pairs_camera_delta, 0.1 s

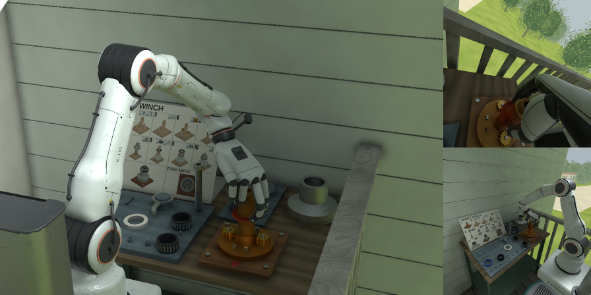R 70 165 1594, 0 91 42, 58 34 -74, 54, tips 21 29 176, 33 102 178, 9 107 178, -14 61 80, -31 59 73. Base. Camera 952, 1 -91 -42

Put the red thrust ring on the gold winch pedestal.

position x=+0 y=+23 z=+11 rotation rx=+0.2 ry=+0.0 rz=+0.0 grip=-15 thumb thumb_x=+1 thumb_y=+11 thumb_z=-2 index index_x=+0 index_y=-2 index_z=+0 middle middle_x=+0 middle_y=-6 middle_z=-1 ring ring_x=+0 ring_y=+0 ring_z=+0 little little_x=+0 little_y=+0 little_z=+0 | base forward=+0 left=+0 turn_left=+0.0
